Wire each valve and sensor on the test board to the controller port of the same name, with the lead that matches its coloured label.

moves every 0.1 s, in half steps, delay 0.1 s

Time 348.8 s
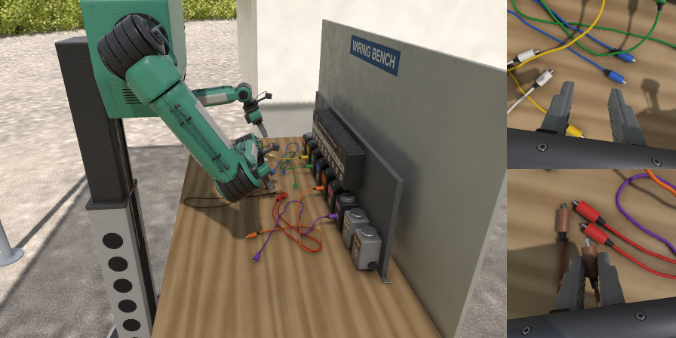C526 R513673567539591518541500409014e487613465 L511649643542590502506500400036e395608642

R512436411500510500500e513484421
R514446407500510500500e509482418
R518454403500510500500e506480416
R521460399500510500500e502478414
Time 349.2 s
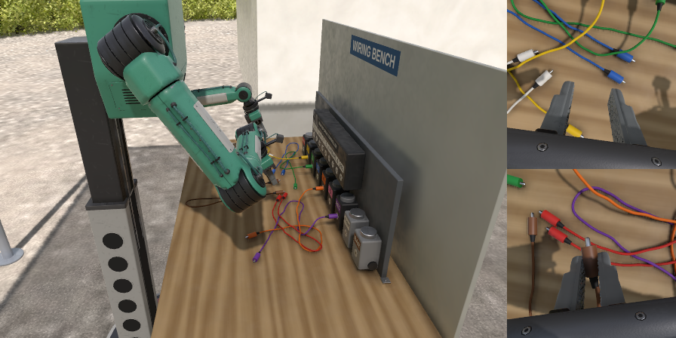C526 R516659549540590515536500407014e490610447 L511649642542591502506500400036e395608642

R525468397500512500500e498476414
R527478396500512500500e492472413
R531490396498510500500e488468415
R535500398498510500500e483468419
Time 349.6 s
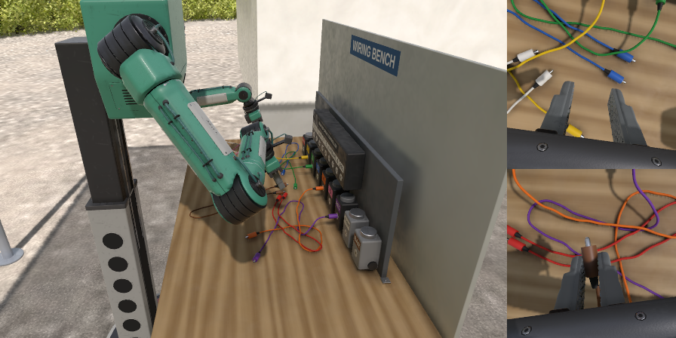C526 R522653527541591512528501404014e489605428 L511649642542591502506500400036e395608642

R539510400500510500500e481468423
R541520400500510498500e479468426
R543528403500510498500e476468434
R540534406500510500500e478472444
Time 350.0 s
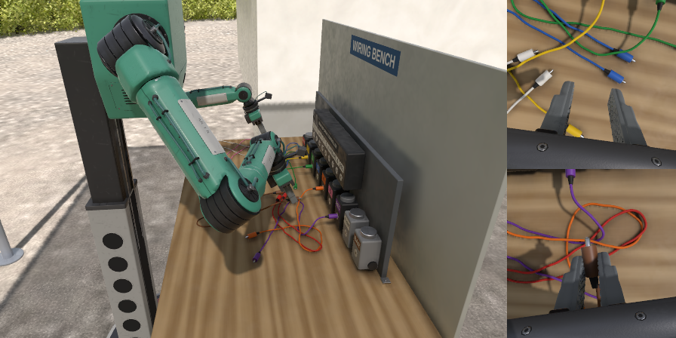C526 R530655505542590509520500402014e485597410 L511649642542591502506500400036e395608642

R542536407500510500500
R542536409500508500500
R542536413500508500500
R544536419500508500500
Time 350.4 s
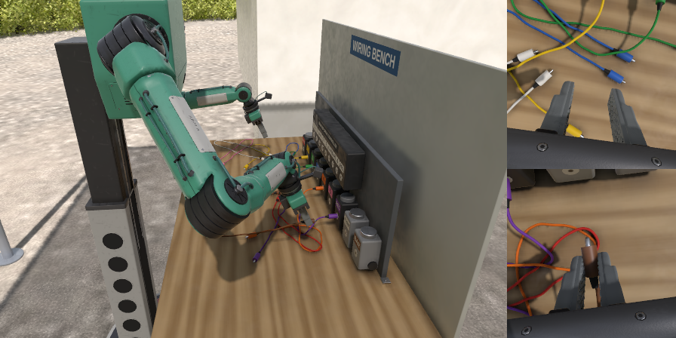C526 R540663485542591506514500401014e480592399 L511649642542591502506500400036e395608642

R546536435500508500500
R547534453e510494503
R550532473500502498500e519500515
R553534485500502498500e522508526
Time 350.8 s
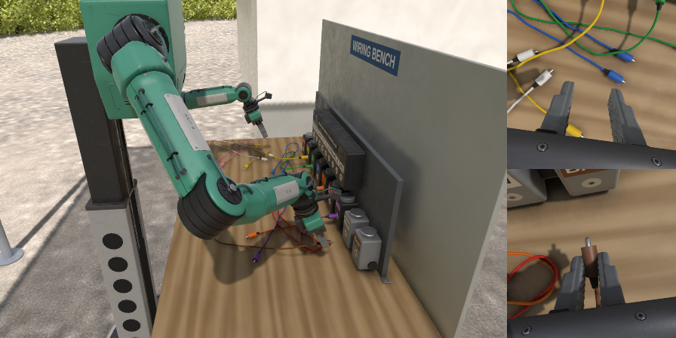C526 R550671471542591504508500400014e478589396 L511649642542591502506500400036e395608642

R546532495
R538524501
R522512501
hold
